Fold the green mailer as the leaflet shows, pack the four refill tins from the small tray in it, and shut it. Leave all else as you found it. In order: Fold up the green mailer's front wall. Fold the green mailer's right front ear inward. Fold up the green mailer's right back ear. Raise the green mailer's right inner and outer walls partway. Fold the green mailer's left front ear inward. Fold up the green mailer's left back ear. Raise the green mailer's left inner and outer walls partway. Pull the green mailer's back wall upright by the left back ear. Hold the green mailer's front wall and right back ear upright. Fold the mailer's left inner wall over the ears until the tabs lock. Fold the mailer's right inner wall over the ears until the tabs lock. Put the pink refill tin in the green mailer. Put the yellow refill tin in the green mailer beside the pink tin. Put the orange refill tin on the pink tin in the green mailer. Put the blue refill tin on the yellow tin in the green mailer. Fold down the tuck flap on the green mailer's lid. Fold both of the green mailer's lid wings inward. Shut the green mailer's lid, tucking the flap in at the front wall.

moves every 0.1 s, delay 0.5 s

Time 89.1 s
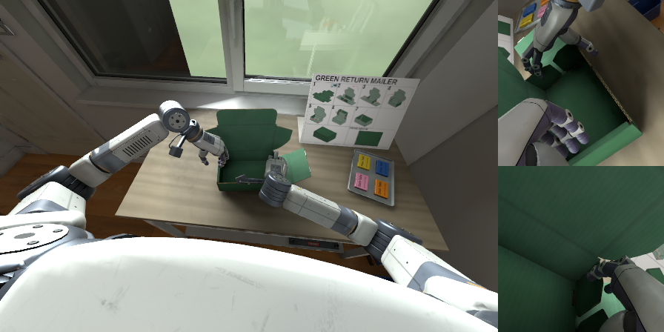C556 R518646338503598520519480596096t516481618i521617616m505633608r487618615l472615595e588616272 L464630342483599500402483496033t515476624i521428626m504430626r488429622l472427610e385592296 E510557

Rt500500499i500500499m500487508r500496502l500497503
Rt500495497i500503498m499488507
hold
Rt500497499i500502500r500503498l500502498 Lt500501500i500499500m500499500r500499500l500499500
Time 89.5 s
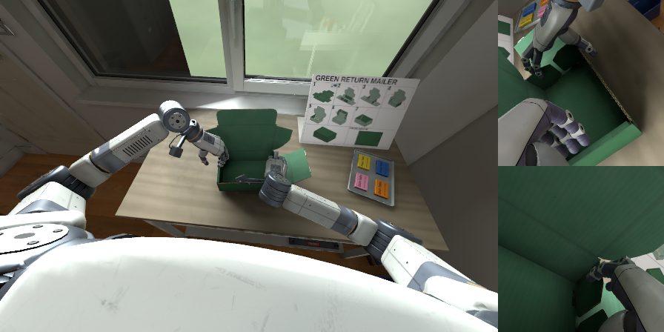C556 R518646338503598520519480596096t515483619i521616617m504633608r487621613l472617592e588616272 L464630342483599500402483496031t515476624i521430626m504430625r488429622l472427610e386592296 E510557

Rt500500501i500500501l500503497 L503502502t500513500i500487500m500487500r500489500l500487500
Rt500502501i500498501m500487507 L508502502500500499500t500521500i500480500m500484500r500480500l501483499
Rt500503501 L514502502501500497500m500484500l501487499
Rt500504501i500498500 L518502502501500496500m500490500r500491499
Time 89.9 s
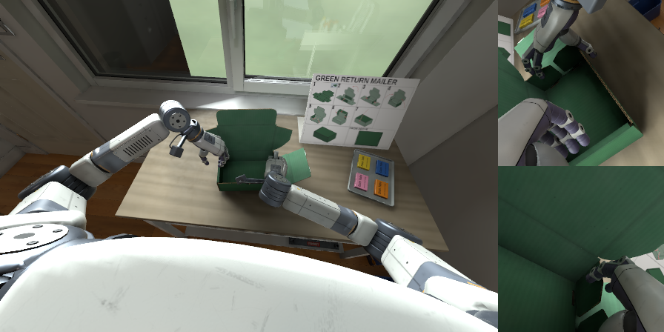C556 R518646338503598520519480596096t515484619i521615617m505633608r487618615l472615595e588616272 L464630342483599500402483496031t515476624i521430626m504430625r488429622l472427610e386592296 E510557

R501506499t500504502i500498501m500486508 L522502501501500496500l500498499
R501500499t500504502 L525502502501499496500l500497499
R501493498t500504502i500498501 L527505502501499495500
R501487496t500500499i500501500m499489506r500496503l500499501 L527511502501500495500l500499500
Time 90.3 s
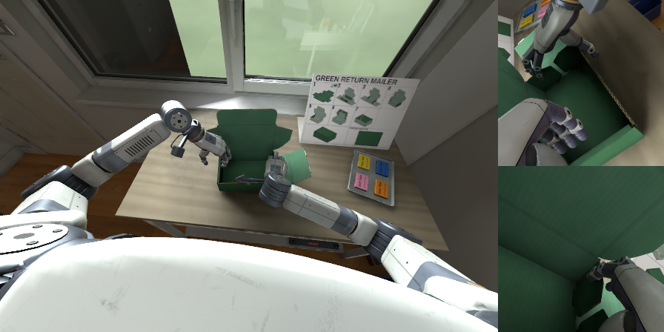C556 R518646338504598520519480596096t515482619i521617617m504633608r487621613l472615594e588616272 L466630342483599500401483496055t515488625i521417626m504419626r488418622l472415610e387593296 E510557

R501480493497496501500t500499499i500501500m499492504r500499500l499502498 L521519500501500496500
R504473491499489500500t500487495i500504499m499500501r500498501l499500500 L513527500501500498500
R512469491499482500500t500496501i500492506m500490508r500488507l500489508e533479500 L506531500
R521466493500476501500t500504504i500490507m500489508r500489507e549468495 L502532500
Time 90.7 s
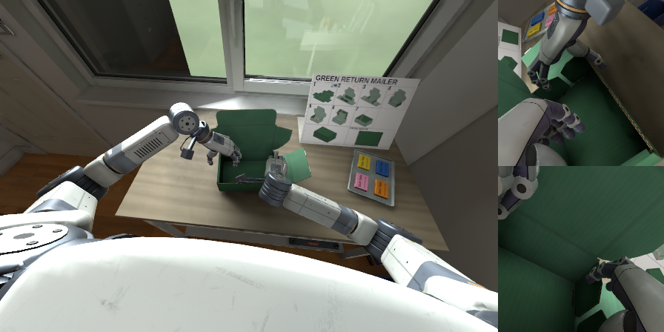C556 R519645338503598519519481596096t515486620i521614618m505631610r487621613l472615594e588616272 L475630342489599501401489496073t515497624i521410626m504409626r488409621l473409608e391596298 E510557

R534470499500472501500i500486506m500487507r500488505l500487508 L501530499
R546479506500470500500t500515504i500486503m500487503r500488502l500491505 L501527500
R554486512500470500500t500513502m500488501r500489501l500490505 L500523500
R557488514501470501500t500508501i500488500m500487500r500488500l500490504 L500520500
